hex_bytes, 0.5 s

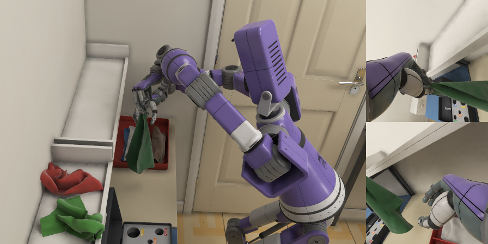R -54 1099 1473, 10 47 -88, -99 0 -11, 33, tips 15 23 124, 23 71 125, 6 71 125, -10 41 66. L -59 903 1278, 12 83 -55, 86 19 47, 0, tips 15 -41 125, 25 -49 125, 6 -48 125, -10 -43 56. Base. Camera 1305, 6 59 80, 100 -9 0

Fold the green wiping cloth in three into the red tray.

800800800800800800A6A8008008008008008008008008008008008007FF7F68027EE783787FFF800800800800800800800800800800800800800800800
